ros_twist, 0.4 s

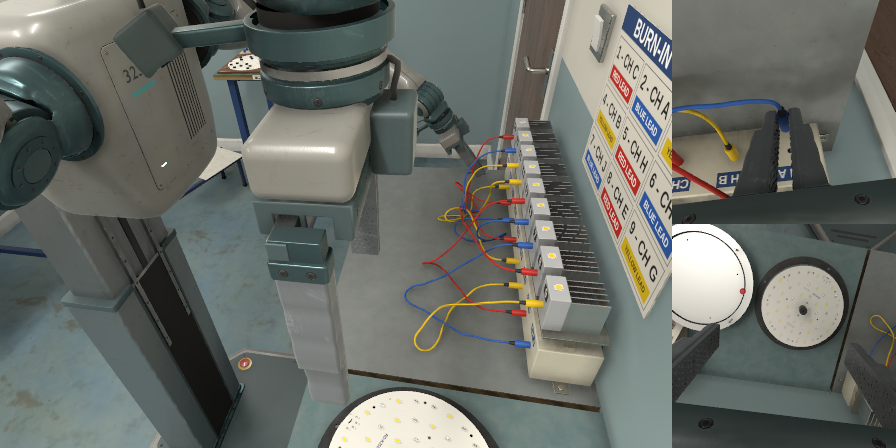R 463 -330 474, 0 0 -100, 0 100 0, 128. L 629 551 48, 58 3 -81, -5 100 0, 11. Base. Camera 522 -538 720, -22 75 -62, 97 21 -9

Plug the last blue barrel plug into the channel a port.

right_twist: {linear: {x: 0.000, y: 0.000, z: 0.000}, angular: {x: 0.00, y: 0.00, z: 0.00}}
right_gripper: {position: 0.128}
left_twist: {linear: {x: 0.025, y: 0.005, z: 0.002}, angular: {x: 0.01, y: -0.02, z: -0.08}}
left_gripper: {position: 0.000}
cmd_vel: {linear: {x: 0.000, y: 0.000}, angular: {z: 0.000}}
